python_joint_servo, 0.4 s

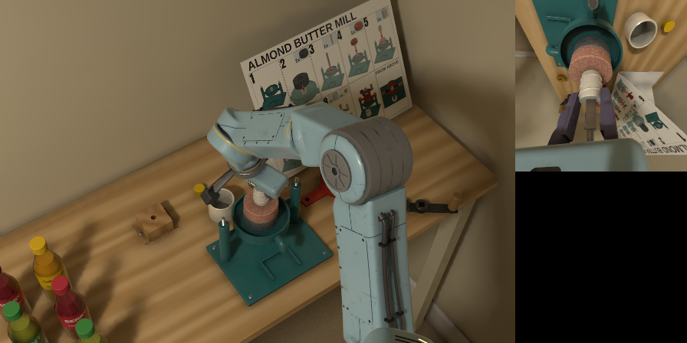R joints 26 26 27 109 -50 56 79, 534 -90 998, 8 -24 -97, 95 32 0, 28. Torso joints 507. Base. Camera -136 358 2062, 51 -35 -79, -55 -83 1
arm.servo_j([0.451, 0.445, 0.469, 1.908, -0.869, 0.975, 1.376])
arm.gripper.move(0.028)
torso.move(0.507)
base.move(0.000, 0.000, 0.000)

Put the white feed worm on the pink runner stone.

arm.servo_j([0.451, 0.448, 0.467, 1.912, -0.870, 0.965, 1.379])
arm.gripper.move(0.000)
